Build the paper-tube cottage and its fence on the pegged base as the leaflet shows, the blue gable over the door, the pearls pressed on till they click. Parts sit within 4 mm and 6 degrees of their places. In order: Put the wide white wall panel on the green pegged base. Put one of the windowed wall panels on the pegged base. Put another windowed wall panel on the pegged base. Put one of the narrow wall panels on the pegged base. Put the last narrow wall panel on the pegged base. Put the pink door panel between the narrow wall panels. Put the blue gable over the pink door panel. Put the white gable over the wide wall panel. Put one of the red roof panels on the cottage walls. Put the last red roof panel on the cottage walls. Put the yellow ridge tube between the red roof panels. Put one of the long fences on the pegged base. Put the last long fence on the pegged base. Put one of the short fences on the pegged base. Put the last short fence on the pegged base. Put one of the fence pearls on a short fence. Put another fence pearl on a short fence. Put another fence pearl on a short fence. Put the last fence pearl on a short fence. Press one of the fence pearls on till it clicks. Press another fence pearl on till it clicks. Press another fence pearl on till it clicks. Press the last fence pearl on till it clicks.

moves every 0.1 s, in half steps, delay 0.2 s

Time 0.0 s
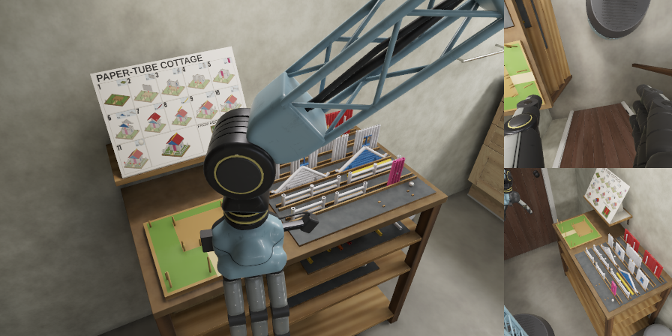C538 R492633337500600500516501401152t500408676i530590678m500590678r470590678e585496326

hold
B501500498
B502500493
B505500485
B508500476
R500500502 B511500468
B513500461
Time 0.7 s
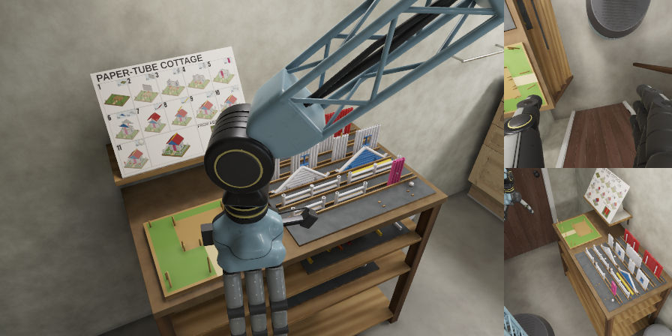C538 R492632341500600501513501401152t500408676i530590678m500590678r470590678e584495327

B515499454
R500500502 B517499448
B520499442
B522499437
B523499431
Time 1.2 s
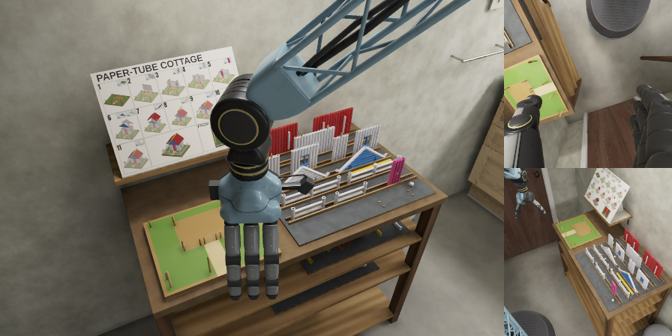C538 R493633361500600501500501400152t500408676i530590678m500590678r470590678e582495335

R502500502 B524498426
B526498423
B527498420
B528498419
B528498416
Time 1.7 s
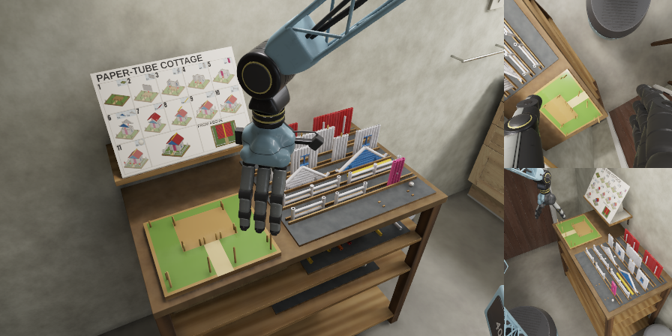C538 R503633400500600500473500404152t500408676i530590678m500590678r470590678e582495349

B529498416
B529498416
B528498417
B527498418
B527498420
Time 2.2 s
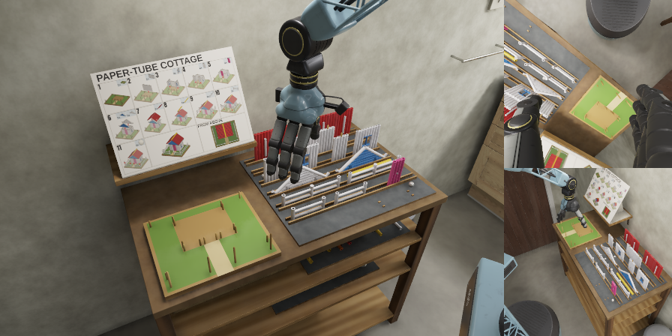C538 R525633438500600500446500416152t500408676i530590678m500590678r470590678e586495366

B526498423
B525498427
B523498432
B521498438
B519498444
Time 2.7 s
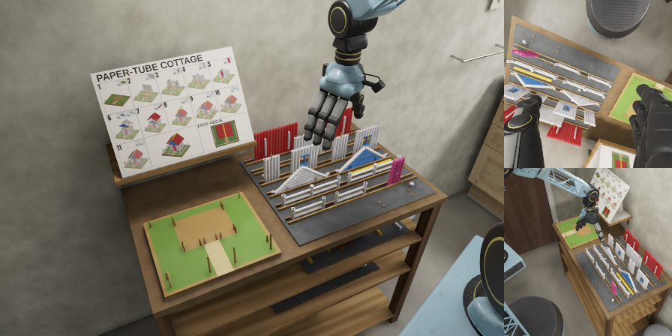C538 R555633465500600500425500434152t500408676i530590678m500590678r470590678e594496380

B517499450
R498500500 B515499456
B513499463
B511499469
B508499478
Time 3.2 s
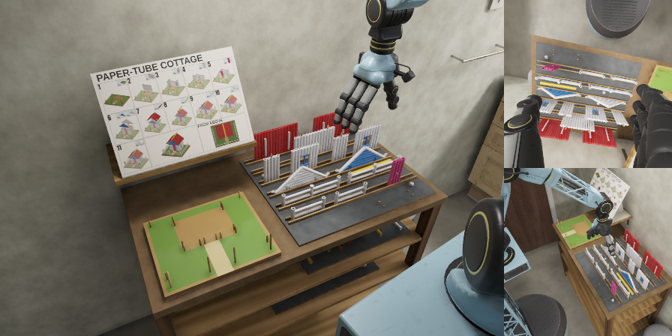C538 R578633479500600500414500449152t500408676i530590678m500590678r470590678e601496388

B504499485
R498498498
hold
R498500498
hold
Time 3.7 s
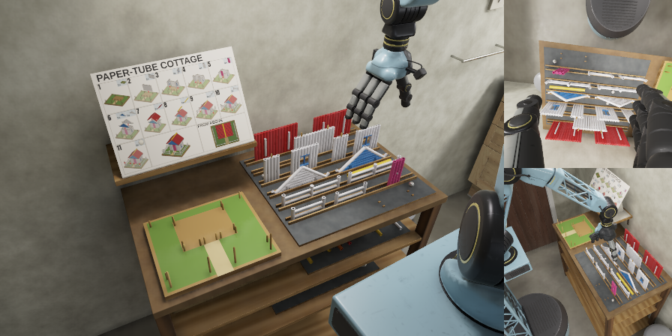C538 R585632482500600500411500454152t500408676i530590678m500590678r470590678e604496391

hold
hold
R492510510502510504500t500501500i500499500m500499500r500499500 B500500500
R487522522502520506500t500505500i500495500m500495500r500495500
R481532535502530510500t500508500i500492500m500492500r500492500
R475536541504534512500t500510500i500490500m500490500r500490500
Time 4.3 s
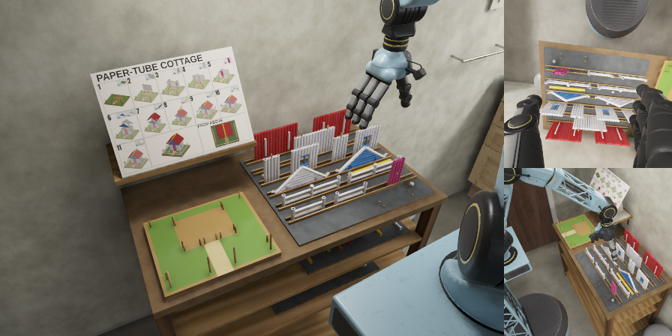C538 R585633482500600501410500456152t500408676i530590678m500590678r470590678e604496391

R473538541504536514500t500510499i500490499m500490499r500490499
R475538541506536514500t500509499i500490499m500490499r500490499
R476540543506536514500t500507500i500490500m500490500r500490500
R476540543506536512500t500506500i500490500m500490500r500490500
R473538541504538514500t500506500i500489500m500489500r500489500
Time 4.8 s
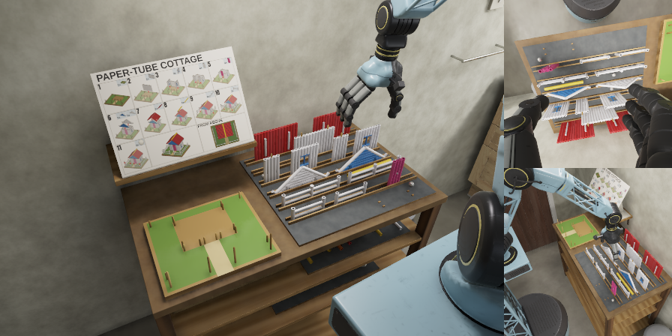C538 R579642492490599505402491484130t500421676i530575678m500575678r470575678e605501401

R473538541504538514500t500507500i500488500m500488500r500488500
R475538541506536514500t500508499i500488500m500488500r500488500
R473540541506536512500t500509499i500489500m500489500r500489500
R475540541506538512500t500509500i500489500m500489500r500489500
R473540541506538514500t500509500i500489500m500489500r500489500
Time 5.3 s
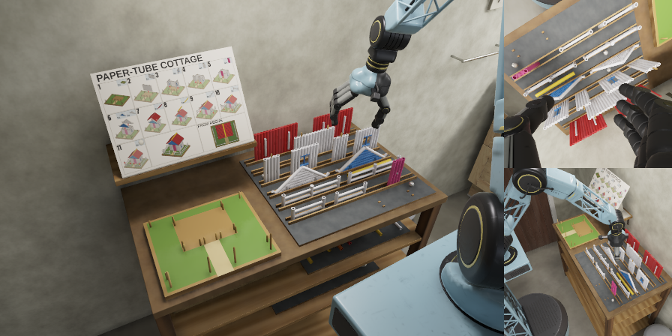C538 R572652503482597513403480516105t500431676i530558678m500558678r470558678e605508411

R475540541506536514500t500510500i500488500m500488500r500488500
R473538541506536514500t500511500i500488500m500488500r500488500
R473538541506536512500t500511500i500489500m500489500r500489500
R473538541506538512500t500510500i500495500m500495500r500495500
R473540539506538512500t500511500i500496500m500496500r500496500
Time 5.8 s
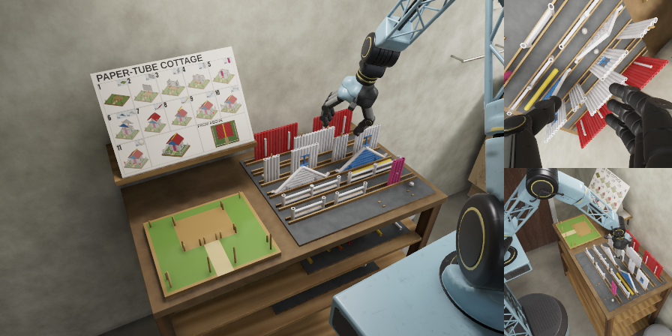C538 R566663514477594524416468544075t500444676i530542678m500542678r470542678e602515419

R473540541506536514500t500512500
R473540541506536514500t500507500i500499500m500499500r500499500
R473540541504536512500t500507499i500495499m500495499r500495499
R471540539504538512500t500501500i500499500m500499500r500499500
R473538539506536512500t500504500
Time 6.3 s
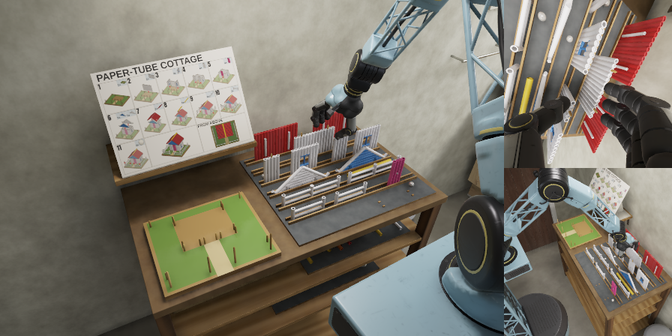C538 R559673525477590536439458567054t500458676i530535678m500535678r470535678e596523428

R481530531506530510500t500508499i500497500m500497500r500497500
R487522522504522508500t500518495i500491498m500491498r500491498
R490510512t500501500i500501500m500501500r500501500
hold
hold
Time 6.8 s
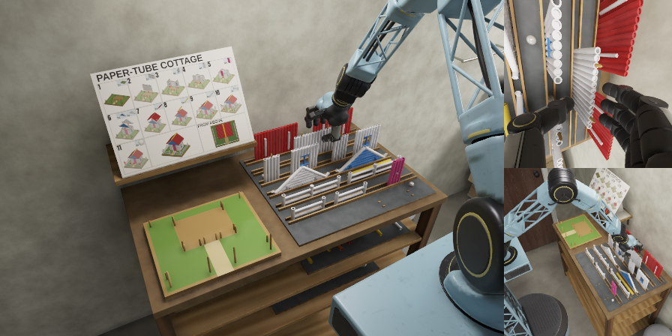C538 R553681534480587545464451579040t500467675i530530677m500530677r470530677e589531435

hold
Rt500511500i500506500m500506500r500506500
Rt500519499
Rt500519499i500504500m500504500
Rt500519498
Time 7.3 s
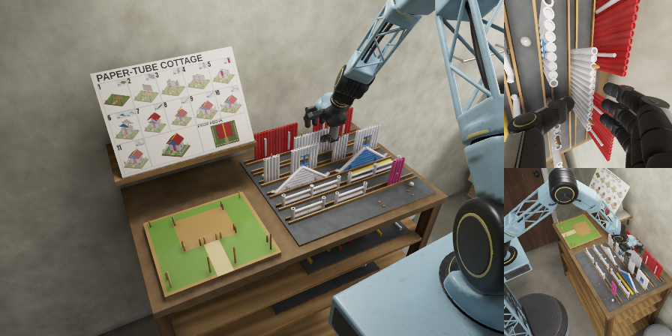C538 R553682535480587546465450579046t500466676i530534678m500534678r470534678e588531435

Rt500515497
Rt500511498
Rt500506499
hold
hold
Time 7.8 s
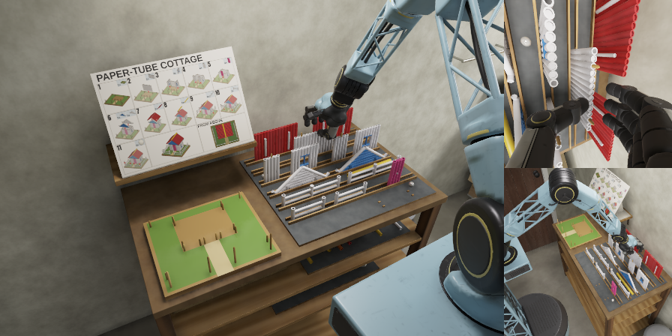C538 R553682535480587546465450579024t500491673i530538678m500538678r470539678e588531435

hold
R498522498
R494546498502500500500
R496558500
R498548502
R500526500
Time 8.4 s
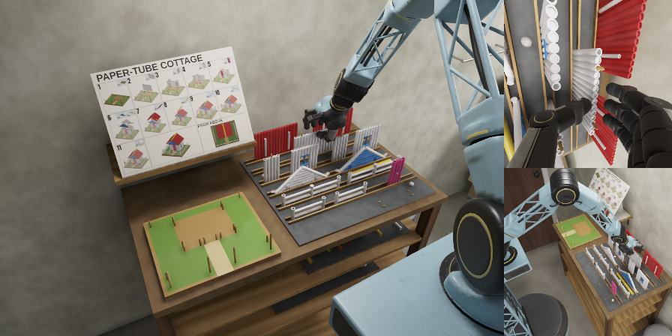C538 R552686534480586546465450579021t500494673i530538678m500538678r470539678e589534437

R500510498
hold
hold
hold
hold
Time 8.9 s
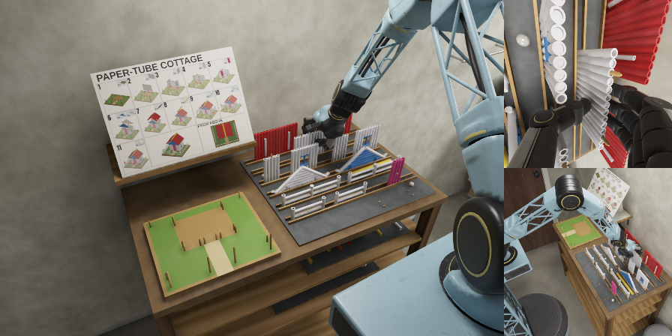C538 R552693535480586546465449579021t500494673i530538678m500538678r470539678e590539440

Rt500513492i500495501m500495501r500495501
hold
Rt500512492i500495500m500495500r500495500
Ri500494500m500494500r500494500
Rt500507495i500493499m500493499r500494499
Rt500508495
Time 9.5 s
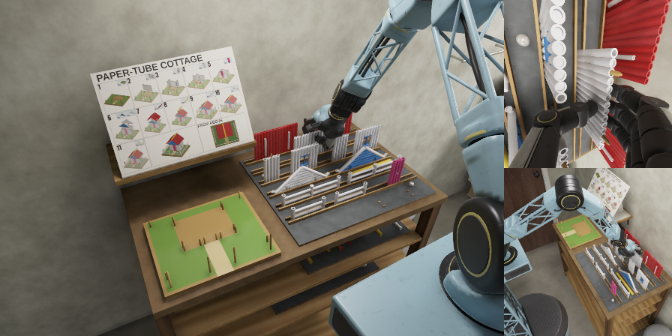C538 R552692535480586546465449579007t500504666i530534679m500534679r470535679e590539440

Rt500509494
Rt500510494
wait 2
R500474500
R500448500
R496428494
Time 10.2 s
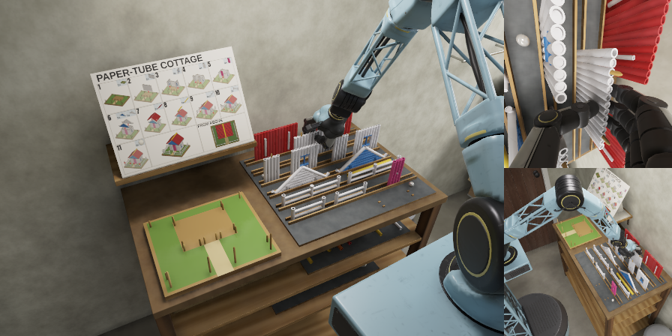C538 R552692535480586547465449579004t500506666i530533679m500533679r470533679e590539440

R491428484
R479428469
R468428449
R457432429
R451436422
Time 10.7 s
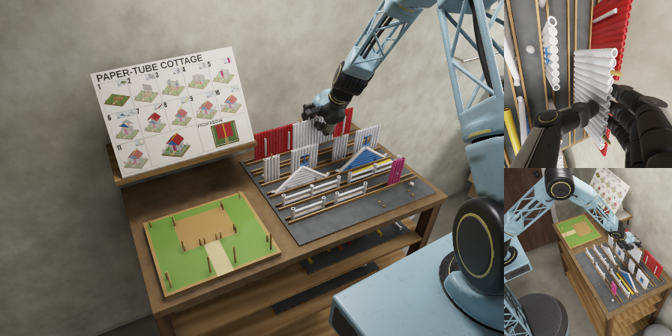C538 R549675530479586547465449579004t500506666i530533679m500533679r470534679e587527431

R447442418
R445446418
R437452418
R433462420498500498500
R427476427
